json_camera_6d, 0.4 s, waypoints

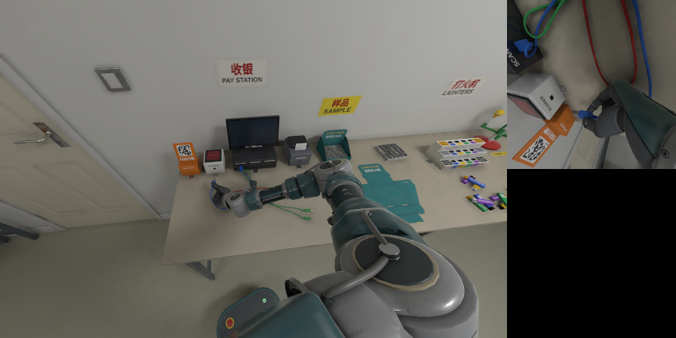R -178 77 783, -76 -51 42, 6 57 82, 1, tips 16 36 124, 16 58 125, 7 45 62, -10 43 56, -22 42 51. Base. Head -27 51. Camera 1541, 0 -63 -78
{"arm": {"position": [-0.178, 0.077, 0.783], "rotation": [0.652, -0.643, 0.401, 0.064, 0.574, 0.816], "gripper": 0.001, "thumb": [0.016, 0.036, 0.124], "index": [0.016, 0.058, 0.125], "middle": [0.007, 0.045, 0.062], "ring": [-0.010, 0.043, 0.056], "little": [-0.022, 0.042, 0.051]}, "base": [0.000, 0.000, 0.000], "head": [-0.471, 0.885]}

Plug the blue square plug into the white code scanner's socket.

{"arm": {"position": [-0.189, 0.072, 0.797], "rotation": [0.745, -0.498, 0.443, 0.013, 0.676, 0.737], "gripper": 0.000, "thumb": [0.016, 0.046, 0.122], "index": [0.017, 0.049, 0.122], "middle": [0.007, 0.045, 0.062], "ring": [-0.010, 0.042, 0.057], "little": [-0.022, 0.042, 0.051]}, "base": [0.000, 0.000, 0.000], "head": [-0.471, 0.885]}
